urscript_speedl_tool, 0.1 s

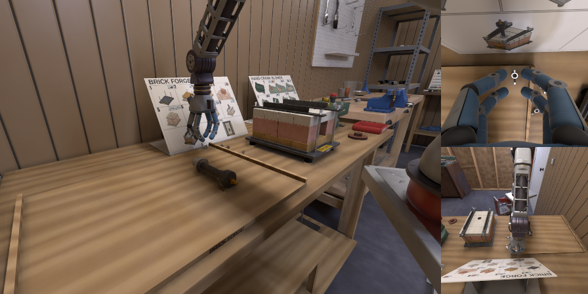R -63 213 723, 0 100 0, 75 0 66, 22, tips 18 -19 146, 18 19 147, -18 19 146, -18 -19 146. Base. Camera 1096, 0 34 94, 100 1 0

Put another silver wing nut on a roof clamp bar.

speedl(in_tool([-0.001, 0.005, 0.058, 0.00, 0.00, 0.00]), a=5)
rq_move(215)
set_thumb([0.000, 0.011, 0.000])
set_index([0.000, -0.021, 0.000])
set_middle([0.000, -0.011, 0.000])
set_ring([0.000, 0.000, 0.000])
set_base([0.000, 0.000, 0.00])
